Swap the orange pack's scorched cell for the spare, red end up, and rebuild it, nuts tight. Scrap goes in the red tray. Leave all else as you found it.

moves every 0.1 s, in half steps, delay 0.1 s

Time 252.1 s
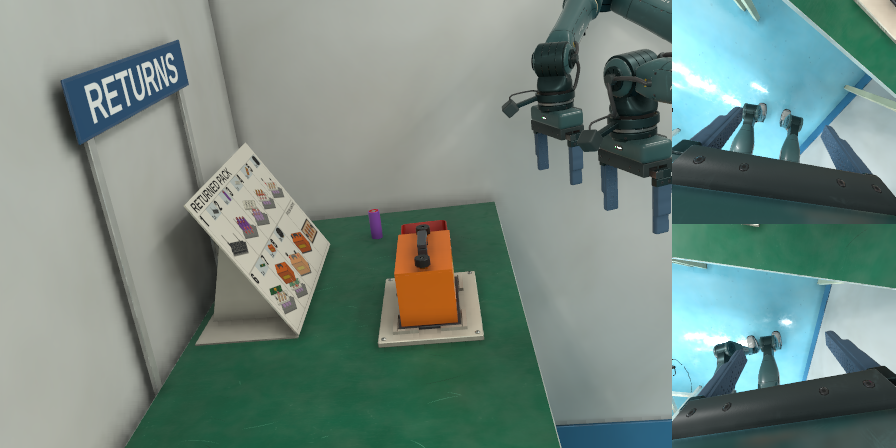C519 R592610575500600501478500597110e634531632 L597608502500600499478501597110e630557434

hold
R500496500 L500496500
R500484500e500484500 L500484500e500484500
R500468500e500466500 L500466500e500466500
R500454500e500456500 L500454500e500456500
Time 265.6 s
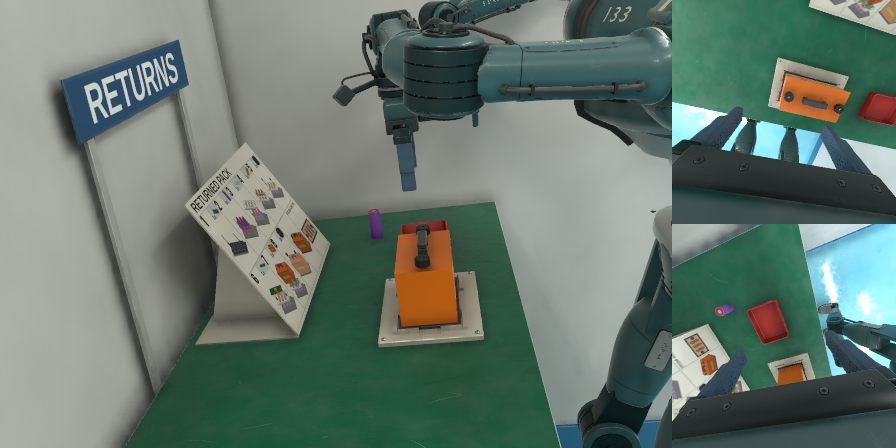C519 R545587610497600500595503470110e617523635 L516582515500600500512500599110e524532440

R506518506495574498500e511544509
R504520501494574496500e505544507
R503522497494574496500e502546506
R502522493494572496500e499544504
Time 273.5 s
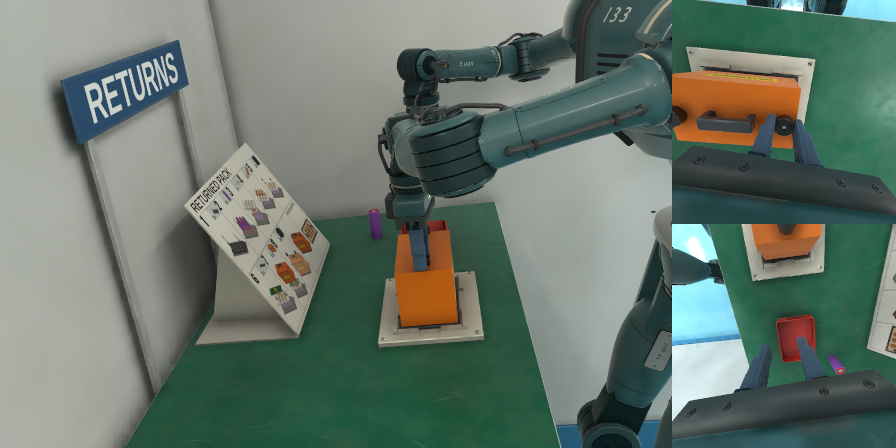C519 R533605590500600500400500503037e593562631 L517621519500600500484500401024e525555444

L500498500499380498500
L501498502499382498500
L501498502499380498500e502508499
L501498502499380498500
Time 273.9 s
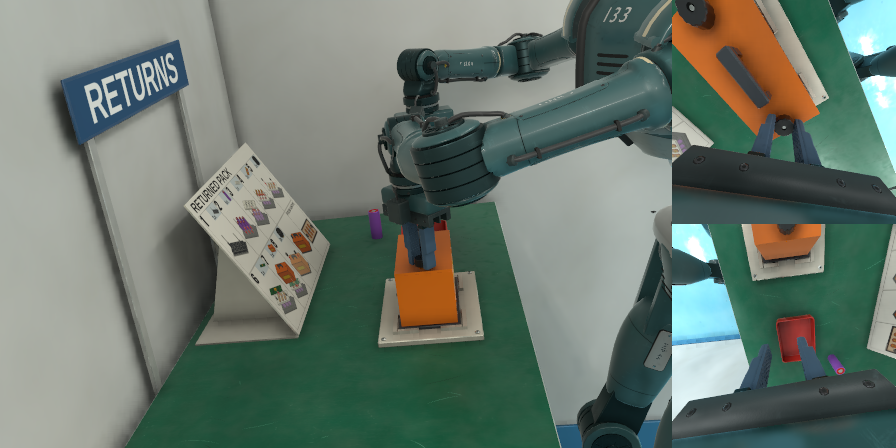C519 R533605590500600500400500503037e593562631 L517621518500600500567500426024e525558443

L501498502499380498500
L500498500499380498500
L500498500499382498500
L500498500501382497500e504512499
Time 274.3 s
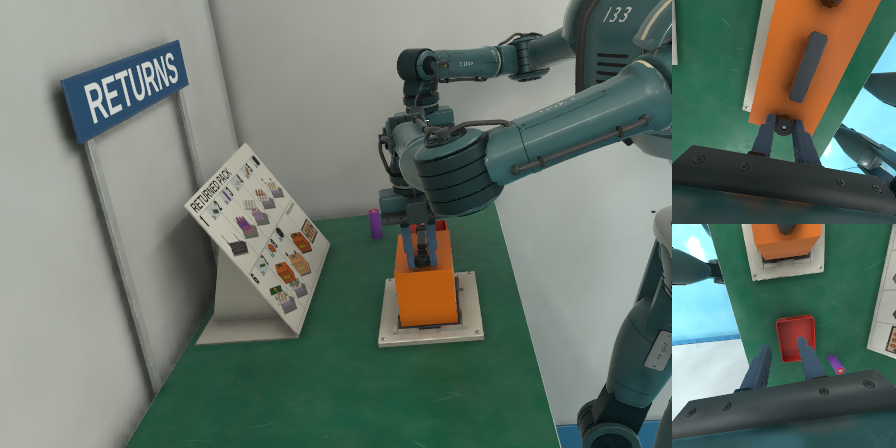C519 R533605591500600500400500503037e593562631 L517621519500600500600500506024e526561443

L498498501501380497500
L498498501501380497500
L498498501501380497500
L498498501501380497500e504516501
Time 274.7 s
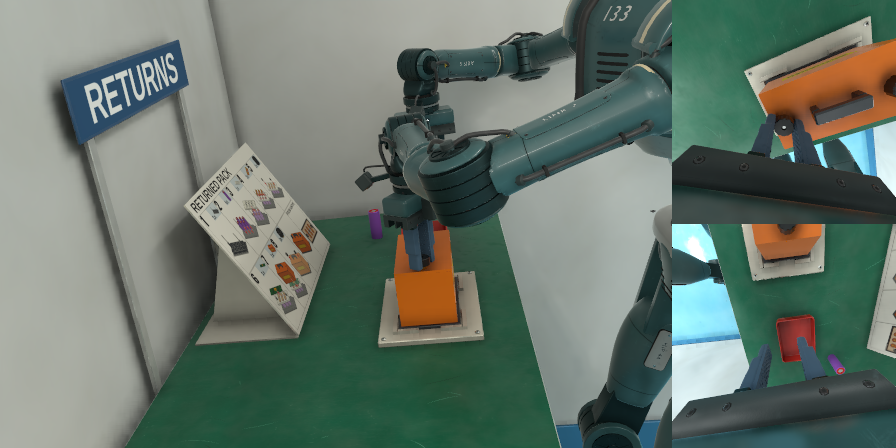C519 R533605591500600500400500503037e593561631 L517621519500600500558500582024e527564443

L498498501502380499500
L498498501502380499500
L498498501502380499500
L497498499502380499500e508520499
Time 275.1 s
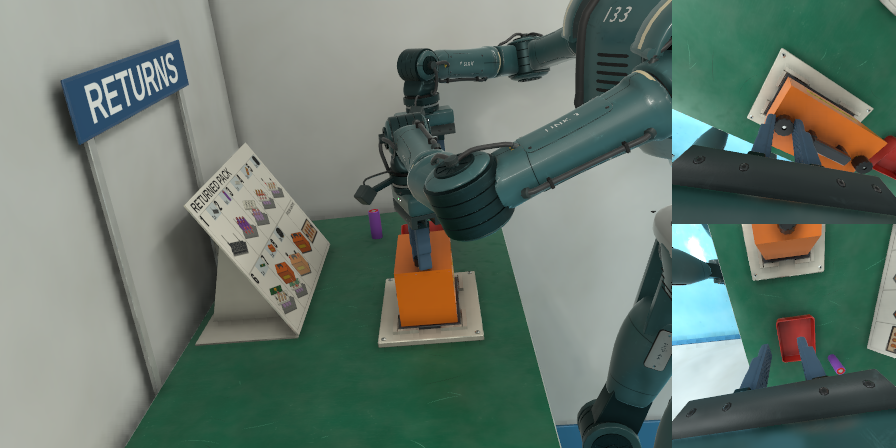C519 R533605591500600500400500503037e593562631 L518621519500600500472500596024e529569444

L497498499502382499500
L497498499500408500500
L497498499500454500500
hold
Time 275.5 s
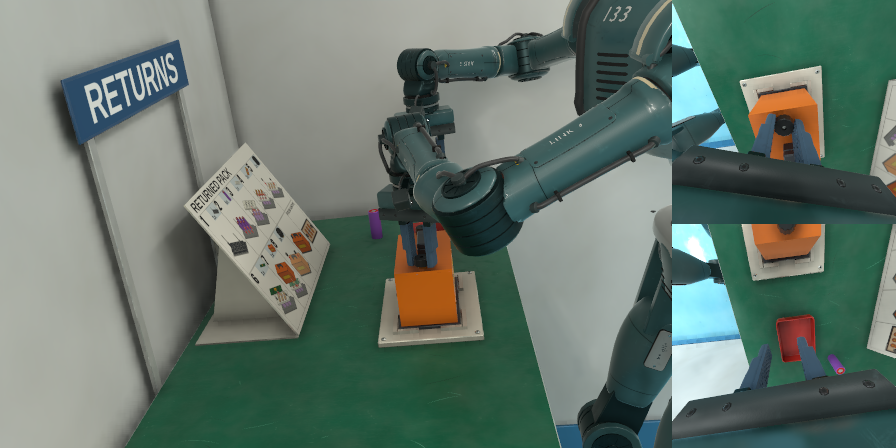C519 R533605591500600500400500503037e593561631 L518621519500600500411500546024e531573444

L497498499500498500500
hold
hold
L497498499500552500510
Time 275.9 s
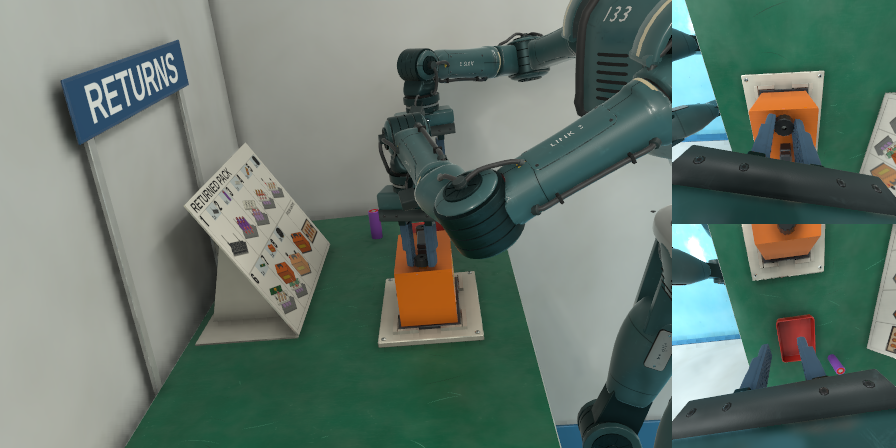C519 R533605591500600500400500503037e593561631 L518621519500600500408500540024e531574444

L497498499500602500508e489474493
L497498499501620502500
L502500499500620500500
L503502501500620500500
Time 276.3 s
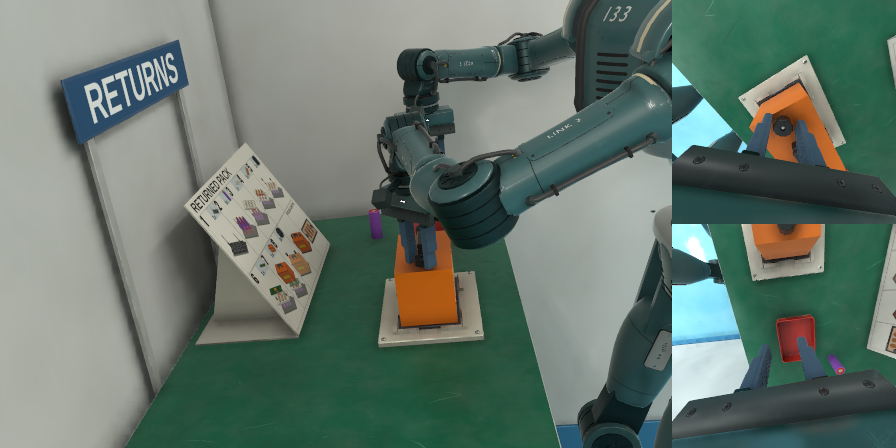C519 R533605591500600500400500503037e593561631 L517620519500600500446500584032e529570444

L500500500500620500500e491474499
L500500500500620500500
L500500500501618502500
L502500499501618502500
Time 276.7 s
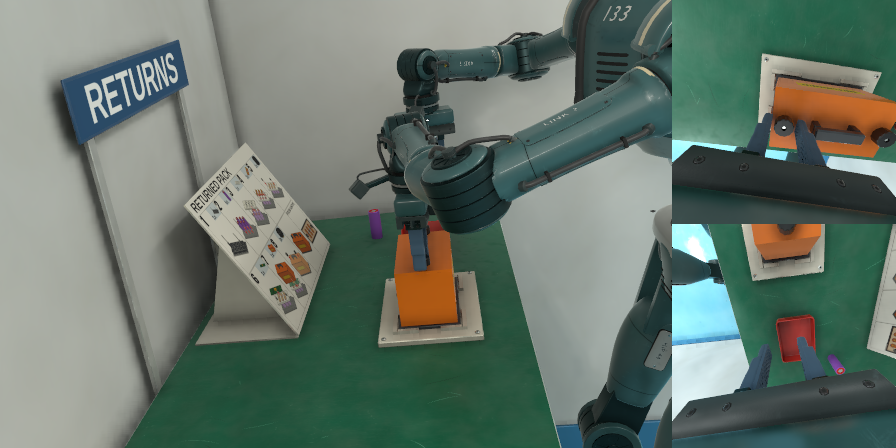C519 R533605591500600500400500503037e593561631 L517621519500600500533500595032e527565443

L500500500500620500500e494480500
L500500500500620500500
L500500500500620500500
L500500500501618502500
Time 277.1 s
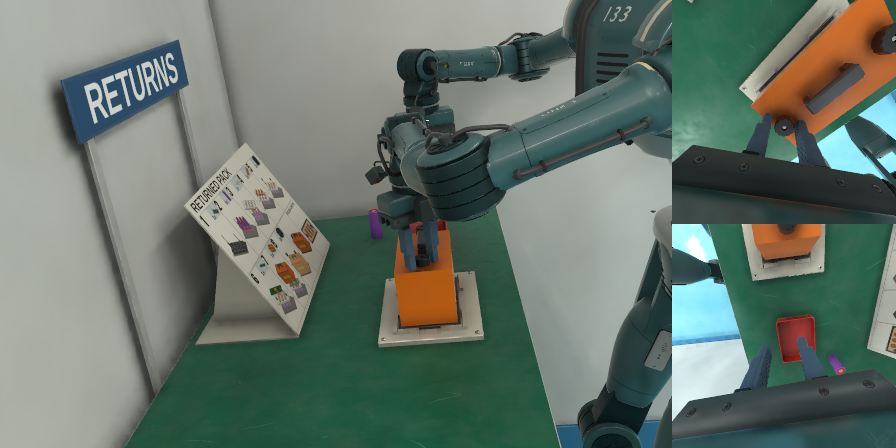C519 R533605591500600500400500503037e593562631 L517621519500600500594500534032e526561443

L500500500501618502500e495480504
L502500499500620500500
L500500500500620500500
L500500500500620500500
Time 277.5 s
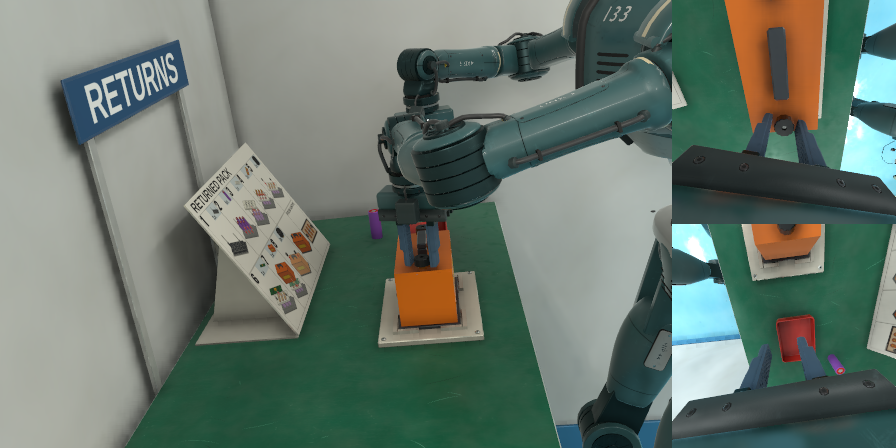C519 R533605591500600500400500503037e593561631 L517621519500600500585500448032e525558443

L500500500501618502500e496482501
L501500502503620501500
L501500502502620499500
L500500500500620500500
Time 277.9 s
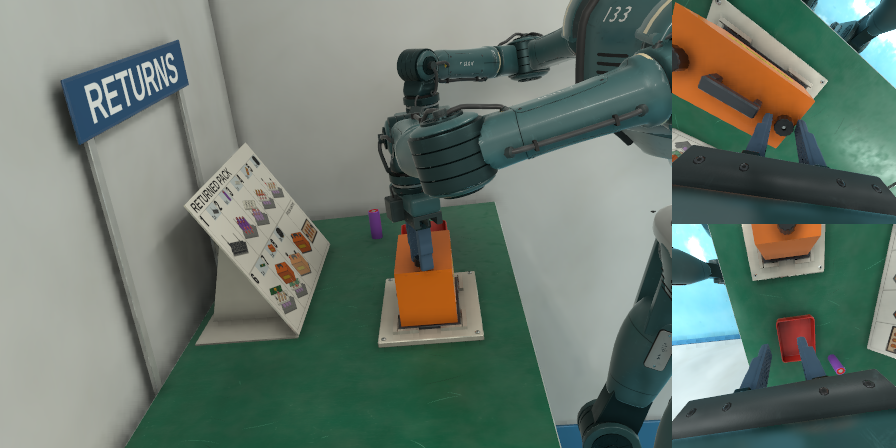C519 R533605591500600500400500503037e593562631 L517621519500600500512500401032e525555444

L500500500501620502500
L500500500501618502500e497482499
L500500500501610502500
L500498500500570500500
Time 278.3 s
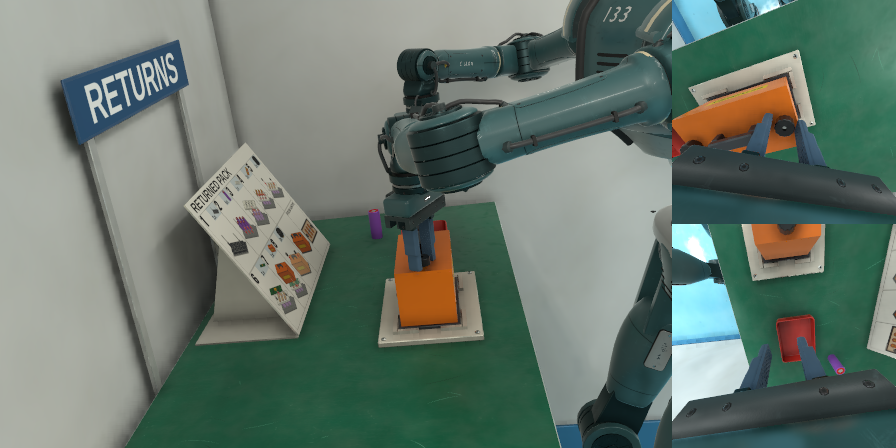C519 R533605591500600500400500503037e593562631 L517621519500600500431500428032e524553444

L502500499500526500500
L500500500
hold
L500500500500498500485
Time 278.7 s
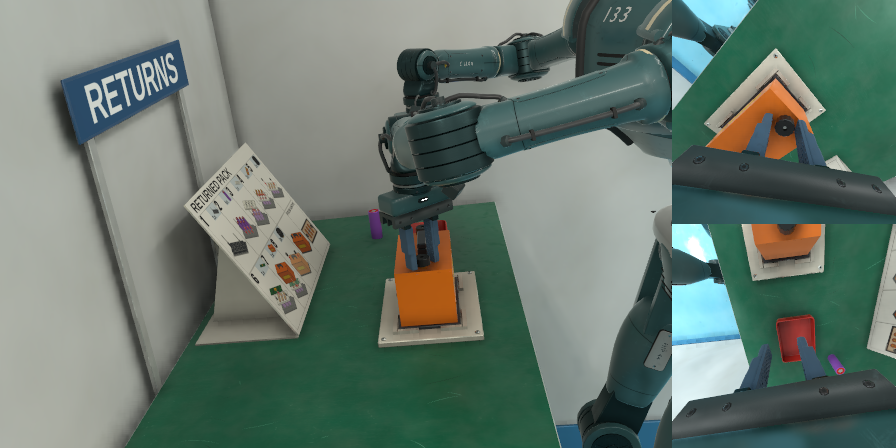C519 R533605591500600500400500503037e593562631 L517621519500600500411500453032e524552444

hold
hold
hold
L500500500499492498500
